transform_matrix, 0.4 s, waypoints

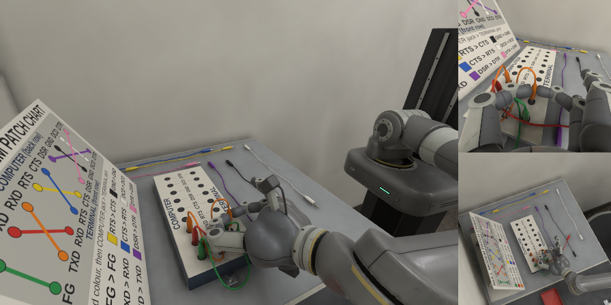R 662 145 890, 38 -86 -34, -91 -41 3, 6, tips 0 -17 157, 30 97 176, 0 13 159, -30 95 176. Base. Camera 766 480 1213, -26 -85 -46, -96 29 1
matrix: 0.162 -0.913 0.375 0.662 -0.302 -0.408 -0.862 0.145 0.939 0.026 -0.342 0.890; gripper: 0.006; thumb: 0.000 -0.017 0.157; index: 0.030 0.097 0.176; middle: 0.000 0.013 0.159; ring: -0.030 0.095 0.176
base: 0.000 0.000 0.000

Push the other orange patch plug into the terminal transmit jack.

matrix: 0.163 -0.913 0.375 0.662 -0.302 -0.408 -0.862 0.152 0.939 0.027 -0.342 0.889; gripper: 0.000; thumb: 0.000 -0.014 0.156; index: 0.030 0.097 0.175; middle: 0.000 0.009 0.158; ring: -0.030 0.097 0.175
